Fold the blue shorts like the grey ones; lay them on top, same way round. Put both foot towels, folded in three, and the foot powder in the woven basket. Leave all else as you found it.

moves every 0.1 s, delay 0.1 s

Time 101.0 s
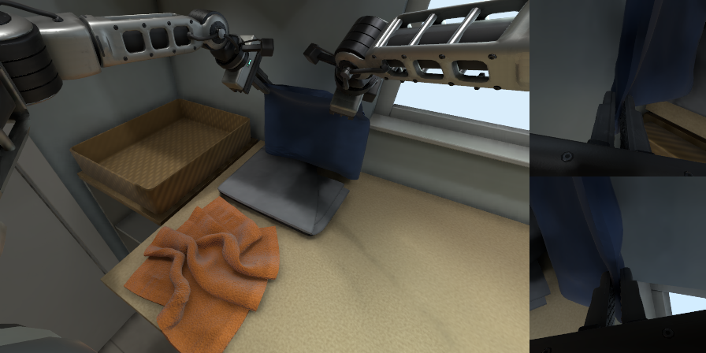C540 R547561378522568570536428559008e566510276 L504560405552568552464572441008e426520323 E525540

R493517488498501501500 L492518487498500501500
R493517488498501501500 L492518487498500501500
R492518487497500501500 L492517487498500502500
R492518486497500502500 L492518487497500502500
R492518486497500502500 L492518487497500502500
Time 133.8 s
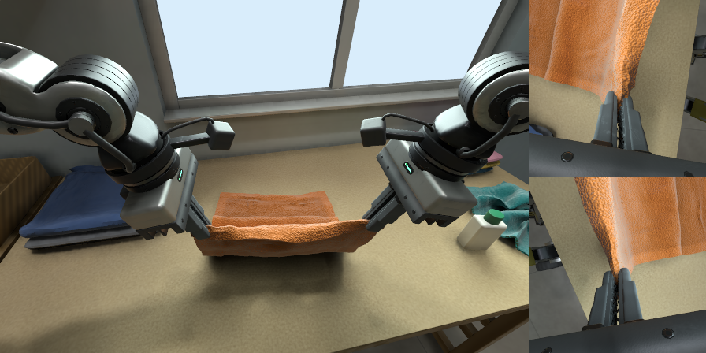C538 R542575308473596509496490599004e620522269 L479575306525596511505510401004e399504278 E497538

R501515483493500499500 L501515482493500500500e501504504
R501513486494500499500 L501512485494500500500e501502503
R501510489495500500500 L501509489495500499500
R500505493 L500505494
hold
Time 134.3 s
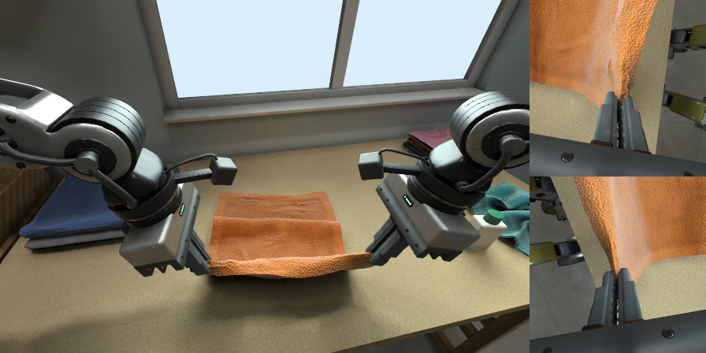C538 R542582301474596499496500600004e621524269 L480582298526597501504500400004e399506279 E497538

L500500500
L500500500
hold
E498503
E492518
E484538
E479550
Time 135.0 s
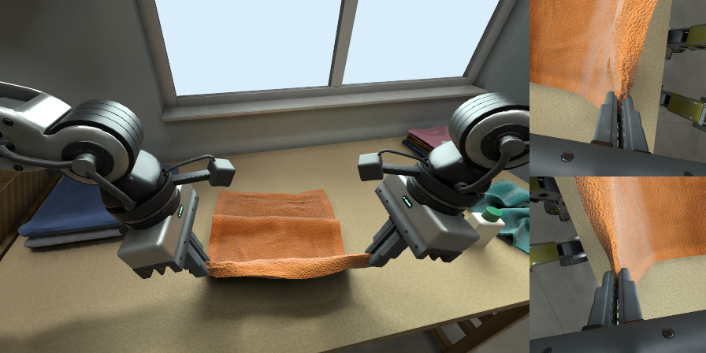C542 R540581302474596498493500600004e620523272 L478581298526596502507500400004e398505277 E496541

E482543
hold
hold
hold
hold
